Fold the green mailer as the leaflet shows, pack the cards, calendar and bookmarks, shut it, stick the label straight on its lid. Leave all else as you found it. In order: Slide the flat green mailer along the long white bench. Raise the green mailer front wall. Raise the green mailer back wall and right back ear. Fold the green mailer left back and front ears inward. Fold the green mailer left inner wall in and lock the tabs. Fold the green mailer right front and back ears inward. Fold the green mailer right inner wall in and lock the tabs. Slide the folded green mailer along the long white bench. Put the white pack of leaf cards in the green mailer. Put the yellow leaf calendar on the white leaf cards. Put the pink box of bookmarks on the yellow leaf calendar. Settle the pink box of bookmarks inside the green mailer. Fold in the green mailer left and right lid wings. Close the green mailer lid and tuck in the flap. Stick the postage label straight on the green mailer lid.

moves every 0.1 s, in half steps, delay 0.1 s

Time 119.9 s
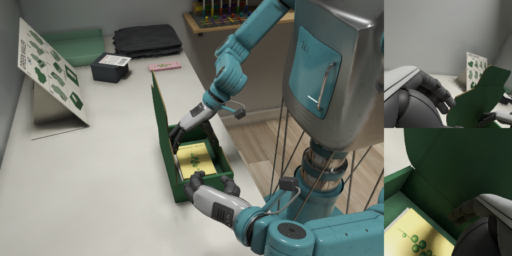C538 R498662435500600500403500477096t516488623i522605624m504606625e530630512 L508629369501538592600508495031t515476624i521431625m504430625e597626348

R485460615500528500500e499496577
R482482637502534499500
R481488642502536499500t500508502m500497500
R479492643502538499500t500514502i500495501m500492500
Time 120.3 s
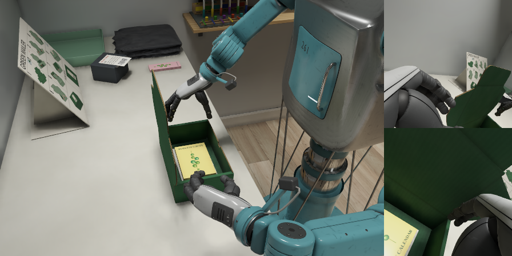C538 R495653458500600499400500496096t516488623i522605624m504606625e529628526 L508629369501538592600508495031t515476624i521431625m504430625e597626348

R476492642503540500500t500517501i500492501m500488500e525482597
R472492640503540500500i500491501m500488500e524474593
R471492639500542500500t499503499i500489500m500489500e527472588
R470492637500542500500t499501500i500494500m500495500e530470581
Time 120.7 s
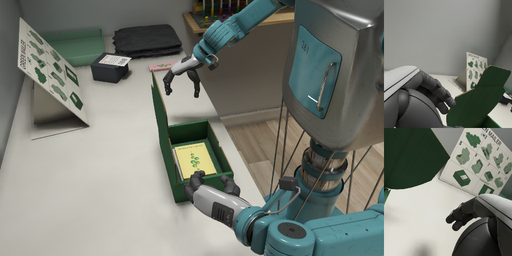C538 R489652488500600500403500525075t516505624i521596625m504593625e534625547 L508629369501538592600508496031t515476624i521431625m504430625e597626348

R470490637502542499500i500495500m500496500e530464575
R470490637502542499500i500496500e531460570
R470492637501544502500m500499500e532458564
R470492637501544502500i500498500
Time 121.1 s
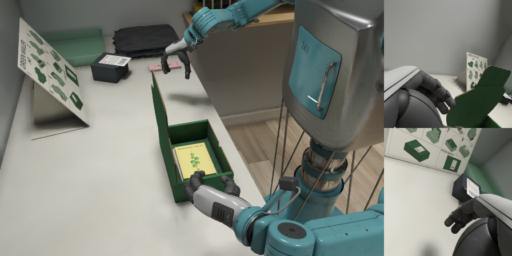C538 R482650517500600499415501553068t515505624i521589625m504588625e541618563 L508629369501538592600508496031t515476624i521431625m504430625e597626348

R470492637500542500500
R470492637502542499500
R471492636503542500500
R470490632501540502500e511464527
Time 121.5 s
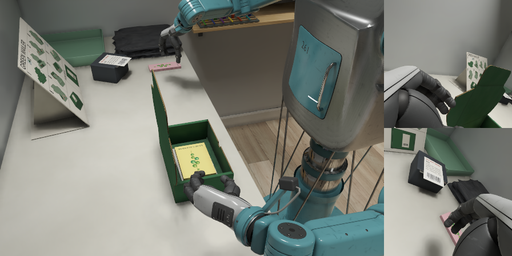C538 R476648546501600499436501577068t515505624i521588625m504588625e547609574 L508629369501538592600508496031t515476624i521431625m504430625e597626348

R473492625501538502500e505468519
R478492603501532502500
R483494576500524500500
R492498542502512499500
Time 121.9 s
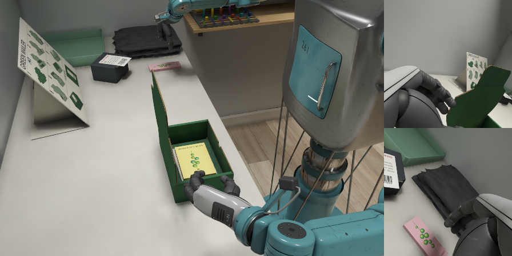C538 R470646570500600499458501591068t515505624i521588625m504588625e548603578 L508629369501538592600508496031t515476624i521431625m504430625e597626348

R497500515503504500500
hold
hold
R500500497
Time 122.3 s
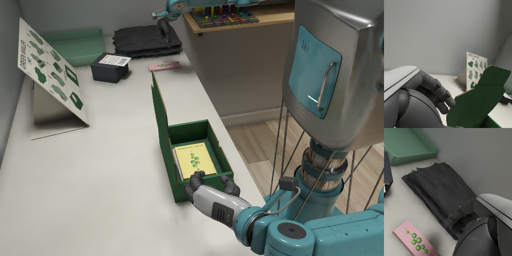C538 R469646574500600500461500592068t515505624i521588625m504588625e548602578 L508629369501538592600508495031t515476624i521431625m504430625e597626348

hold
R498516507500502500500
R494546525500508500500
R489576541500512500500
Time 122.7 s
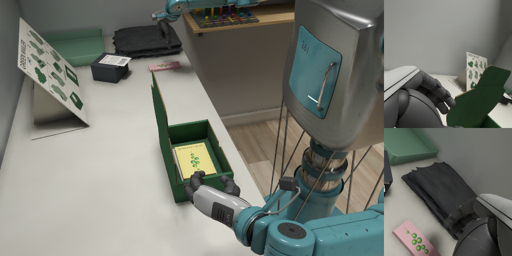C538 R469649575500600500462500593068t515505624i521588625m504588625e548603578 L508629369501538592600508495031t515476624i521431625m504430625e597626348

R485596549500516500500
R487602545501514502500
R492604532501510502500
R495590519501506502500
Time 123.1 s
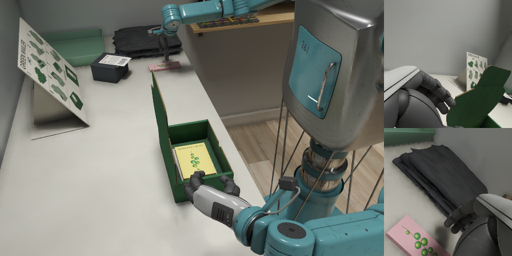C538 R467668584500600500472500596068t515505624i521588625m504588625e546610573 L508629369501538592600508496031t515476624i521431625m504430625e597626348

R498568507
R500540503t500505500i500494500m500494500
Rt500511500i500488500m500489500
R500504500t500511500i500488500m500488500
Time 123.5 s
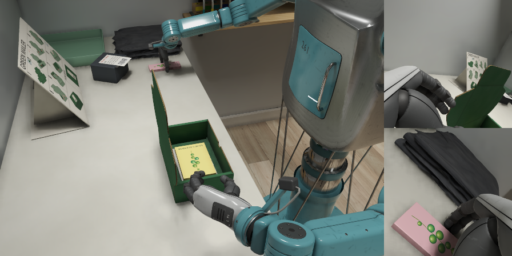C538 R466681586500600500474500596063t515507625i521585625m504585625e545616567 L508629369501538592600508495031t515476624i521431625m504430625e597626348

Rt500511500i500488500m500488500
Rt500510500i500488500m500488500
Rt501500500i499500500m500500499
Rt501508499i499497499m500500499
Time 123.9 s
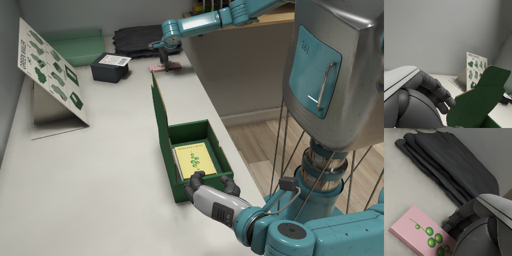C538 R466681586499600500474499596046t515513625i522573626m504574626e545616567 L508629369501538592600508495031t515476624i521431625m504430625e597626348

R502502499t501517497i499493498m500498498
Rt502522496i500488497m500494498
hold
Rt501522496i500484497m500491498
R500500500
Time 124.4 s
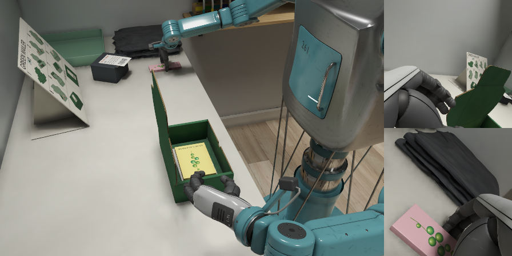C538 R466681586500600500474500596044t515516624i521574625m504575625e545616567 L508629369501538592600508495031t515476624i521431625m504430625e597626348

R500498500
R500494500
R500490500
R500486500
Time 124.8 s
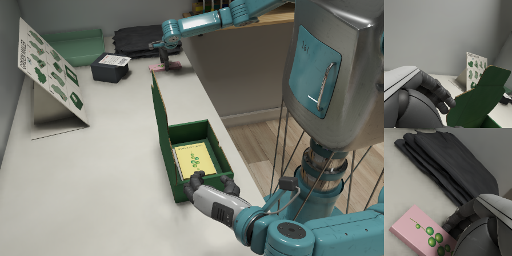C538 R466680586500600500474499596044t515515624i521574625m504574625e545616568 L508629369501538592600508495031t515476624i521431625m504430625e597626348

R500480500e499486511
R498472501
R498472501
hold
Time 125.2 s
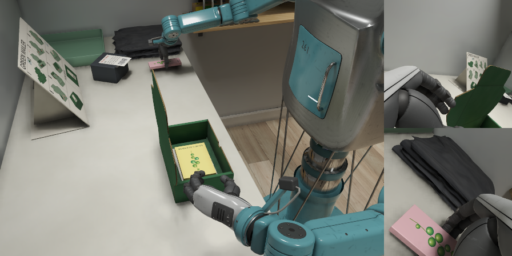C538 R466676586500600501474499596044t515515624i521574625m504574625e545614570 L508629369501538592600508495031t515476624i521431625m504430625e597626348

hold
hold
hold
R503482490500494500500
R504462482500486500500
